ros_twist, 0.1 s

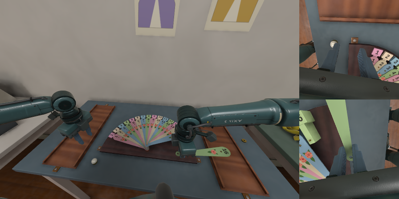R 359 -100 107, 2 -9 -100, -99 -12 -1, 14. L 370 343 125, 0 0 -100, 98 -20 0, 38. Base. Camera 117 10 535, 82 10 -56, 11 -99 0

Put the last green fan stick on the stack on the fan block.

right_twist: {linear: {x: 0.080, y: 0.210, z: 0.001}, angular: {x: -0.14, y: -0.02, z: 0.22}}
right_gripper: {position: 0.000}
left_twist: {linear: {x: 0.000, y: 0.000, z: 0.000}, angular: {x: 0.00, y: 0.00, z: 0.00}}
left_gripper: {position: 0.038}
cmd_vel: {linear: {x: 0.000, y: 0.000}, angular: {z: 0.00}}
